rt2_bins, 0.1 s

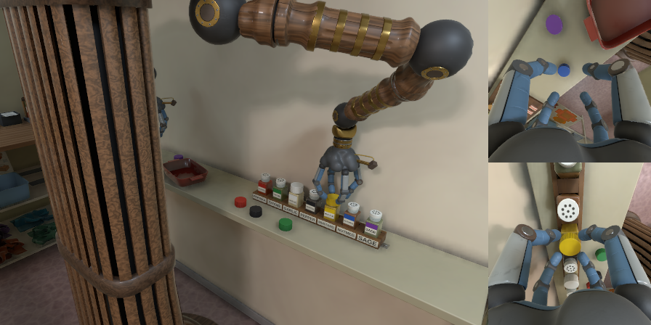R 507 -379 985, 0 0 -100, -68 73 0, 54, tips 0 -37 178, 37 0 178, 0 37 179, -38 0 179. L 441 559 1036, 1 0 -100, 0 -100 0, 75, tips 0 47 179, 47 0 179, 0 -47 179, -47 0 179. Base. Camera -485 -783 1531, 71 59 -39, 64 -77 1

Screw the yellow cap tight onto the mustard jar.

0 128 128 126 128 128 128 194 128 128 128 128 128 128 128 129 128 128 128 128 128 128 128 128 128 128 157 128 128 128 128 128 128 128 128 128 128 128 128 128 128 128
